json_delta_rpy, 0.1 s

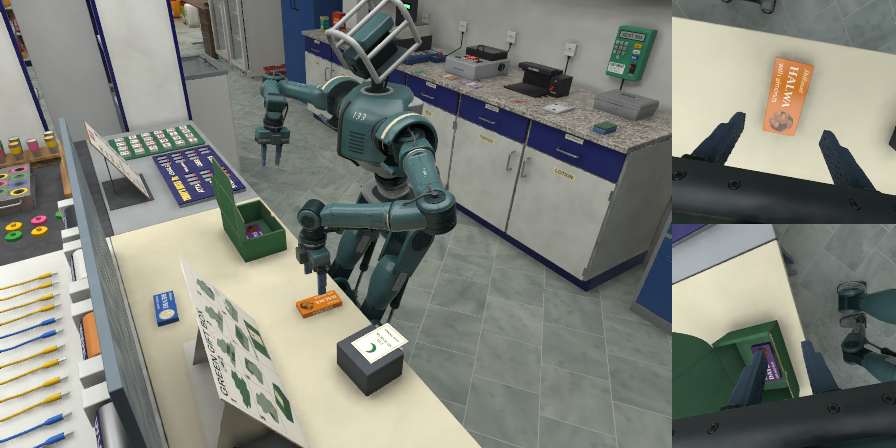R 329 -212 213, 17 -1 -99, -99 0 -17, 40. L 390 325 100, 1 -1 -100, 0 100 -1, 85. Base. Camera 740 1242 906, -35 -77 -54, -91 42 -1

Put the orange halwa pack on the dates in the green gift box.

{"left": {"position": {"x": -0.6, "y": -0.2, "z": -3.0}, "rotation": {"roll": -0.1, "pitch": 0.0, "yaw": 0.1}, "grip": 0.74}}
